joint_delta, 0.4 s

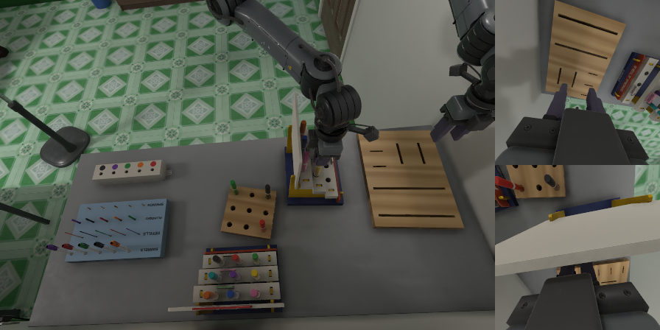R joints -11 6 -39 96 21 -83 112, 281 -59 216, 0 0 -100, -100 5 0, 15. L joints -29 0 -1 114 10 -85 -10, 260 250 253, 0 0 -100, 0 -100 0, 39. Torso joints 754. Base. Camera 617 -210 838, -47 -7 -88, 3 99 -10

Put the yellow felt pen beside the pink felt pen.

R500495511469457527532485 B500500500
